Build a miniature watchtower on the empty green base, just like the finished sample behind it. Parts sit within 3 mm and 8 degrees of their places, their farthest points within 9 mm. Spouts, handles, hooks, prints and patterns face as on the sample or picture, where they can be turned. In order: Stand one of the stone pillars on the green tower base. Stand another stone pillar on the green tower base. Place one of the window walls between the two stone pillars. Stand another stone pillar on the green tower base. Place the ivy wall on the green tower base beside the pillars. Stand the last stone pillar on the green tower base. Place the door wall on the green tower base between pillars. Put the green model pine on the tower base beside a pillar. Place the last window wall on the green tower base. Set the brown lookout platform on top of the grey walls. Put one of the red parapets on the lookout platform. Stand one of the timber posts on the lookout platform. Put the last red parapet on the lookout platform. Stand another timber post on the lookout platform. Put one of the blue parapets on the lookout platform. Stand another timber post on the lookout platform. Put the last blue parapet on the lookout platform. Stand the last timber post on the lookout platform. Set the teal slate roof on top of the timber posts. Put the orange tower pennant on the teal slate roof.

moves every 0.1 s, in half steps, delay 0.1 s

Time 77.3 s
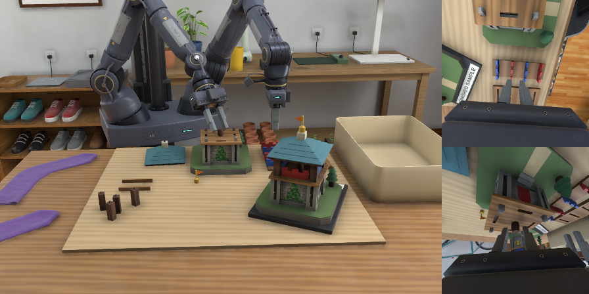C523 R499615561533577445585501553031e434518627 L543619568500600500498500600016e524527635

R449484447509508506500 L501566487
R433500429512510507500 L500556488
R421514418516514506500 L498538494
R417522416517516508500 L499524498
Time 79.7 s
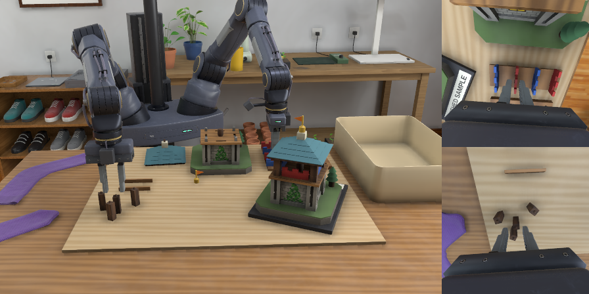C523 R432631489501600492600500508031e407550565 L543636564500600500498500600016e526534627

hold
hold
hold
L501502502
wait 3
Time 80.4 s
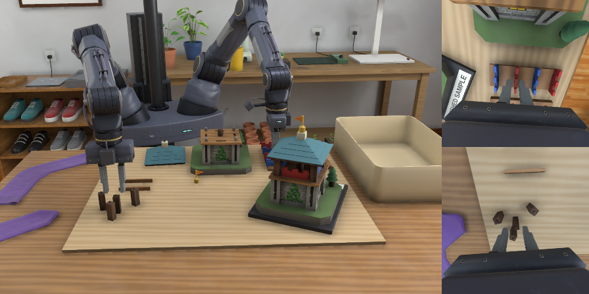C523 R432631489501600492600500508031e407550565 L543636564500600500498500600016e526534627

L501512504498500501500
L499522506
L499528506
L499526503500498500500
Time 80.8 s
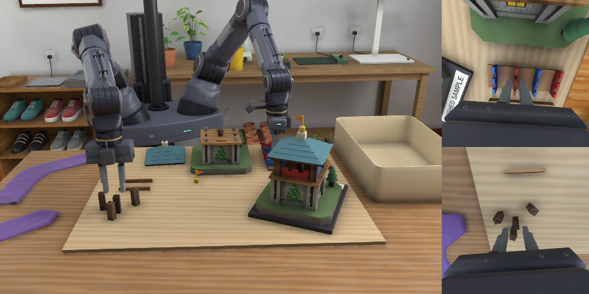C523 R432631489501600492600500508031e407550565 L543639565500600500498500600016e527534626

L501518502
L498510501
L498506501
hold
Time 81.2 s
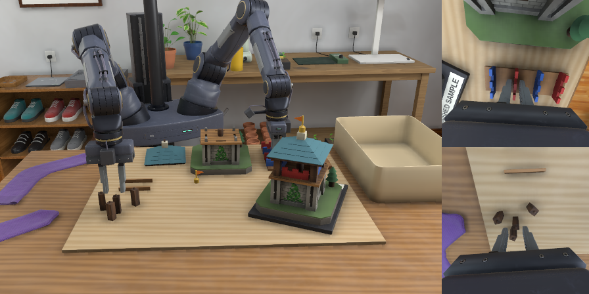C523 R432631489501600492600500508031e407550565 L543642565500600500497500600016e528536625

hold
L501500502
hold
hold
L498500501500500500484
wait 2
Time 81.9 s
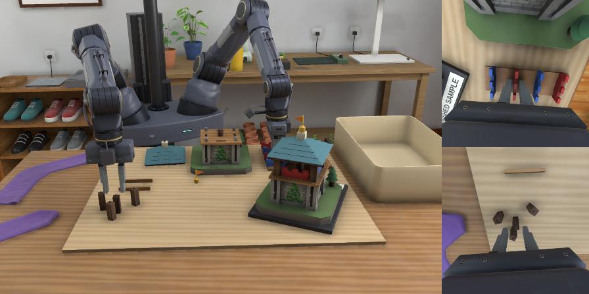C523 R432631489501600492600500508031e407550565 L543643565500600500497500600016e528536625

L499502503
hold
hold
L499498503
L499488503
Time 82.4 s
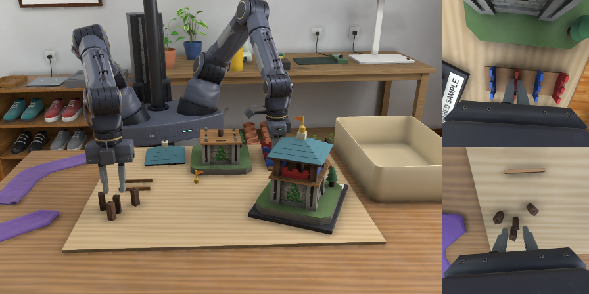C523 R432631489501600492600500508031e407550565 L543642565500600500497500600005e528536625

L498472501
R499500503 L498454501
L492430503
L483404504
